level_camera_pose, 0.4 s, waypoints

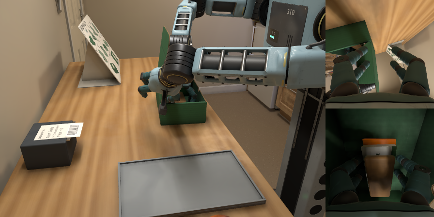R 49 426 891, 0 100 0, 100 0 9, 70, tips 19 -43 131, 19 43 131, -19 43 131, -19 -43 131. L -21 296 719, -25 59 77, -95 -29 -9, 49, tips 19 33 131, 19 -33 131, -19 -31 131, -19 34 131. Base. Camera 1322, -1 44 90, 100 2 0
R512606473500600500600500509070t500500500i500500500m500500500r500500500 L495574430475559577405471491049t500500500i500500500m500500500r500500500 B500500500

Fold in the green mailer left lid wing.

R512609473500600500600500509069i500501501m500501501r500499501 L502575440485556582401488491049i500501500m500496501
